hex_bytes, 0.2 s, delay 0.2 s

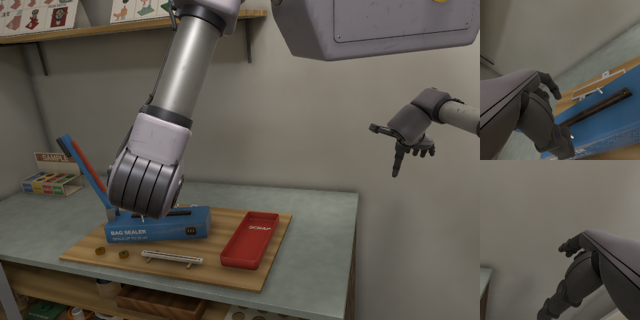R 435 398 961, 2 94 34, 68 -26 69, 96, tips 15 -12 123, 26 105 124, 5 106 125, -16 106 122, -40 102 103. L -296 435 918, -23 93 28, 13 31 -94, 31, tips 15 -15 110, 24 -78 111, 5 -43 74, -11 -40 66, -27 -37 59. Base. Camera 570, -3 34 94, 100 9 0

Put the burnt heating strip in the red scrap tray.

800800800800800800000800800800800800800800800800800800800800800800800800800800800800AD6800800800800800800800800800800800800800800800800800800
